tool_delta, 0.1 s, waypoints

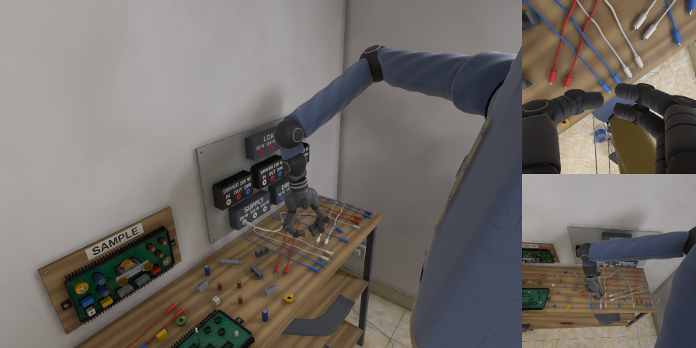R 125 622 887, 16 99 -4, 97 -15 17, 13, tips 0 -19 158, 15 17 160, -15 17 160. Base. Camera 750, -2 40 92, 100 6 0

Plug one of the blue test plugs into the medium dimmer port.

R485520515494507465499t500499500i500500500m500500500 B500500500
